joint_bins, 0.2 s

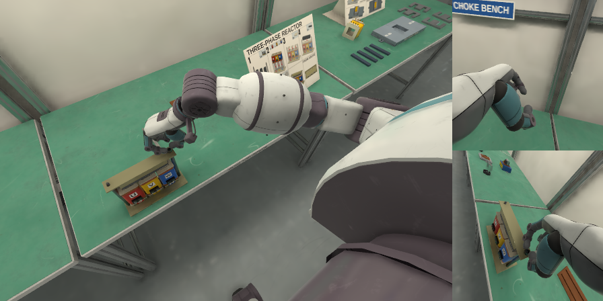R joints 43 50 -44 127 49 -68 14, 538 -118 937, 0 0 -100, 72 70 0, 0, tips 13 49 134, 36 67 135, 9 56 86. L joints 100 83 -98 103 36 -14 99, 758 480 1144, 52 -52 -67, -84 -44 -32, 18, tips 24 -31 134, 25 -86 135, 8 -54 93. Torso joints 536. Base. Camera 128 -41 1500, 45 -32 -83, -58 -82 0

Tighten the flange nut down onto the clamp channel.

128 128 128 128 128 128 128 0 129 127 128 128 128 128 128 128 128 128 128 128 128 128 128 128 40 128 128 128 128 128 128 128 128 128 128 128 128 128
